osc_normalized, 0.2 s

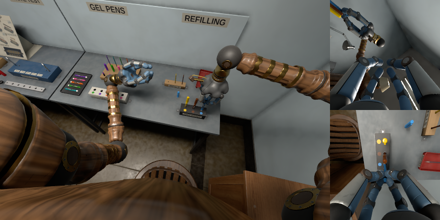R 540 -120 160, 1 2 -100, 70 -71 -1, 6, tips 0 -12 179, 13 -1 179, 0 14 179, -13 0 179. L 560 203 291, 0 -87 50, 100 0 -1, 22, tips 0 21 179, 21 0 179, 0 -21 179, -21 0 178. Camera 100 14 772, 47 10 -87, 22 -98 0

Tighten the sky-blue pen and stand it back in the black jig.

[0.002, -0.004, -0.132, -0.003, -0.008, 0.003, 1.00, 0.000, 0.000, 0.000, 0.000, 0.000, 0.000, 0.000, 0.000, 0.000, 0.000, 0.000, 0.000, 0.000, 0.000, 0.000, 0.000, 0.000, 0.000, 0.78, 0.000, 0.000, 0.000, 0.000, 0.000, 0.000, 0.000, 0.000, 0.000, 0.000, 0.000, 0.000]
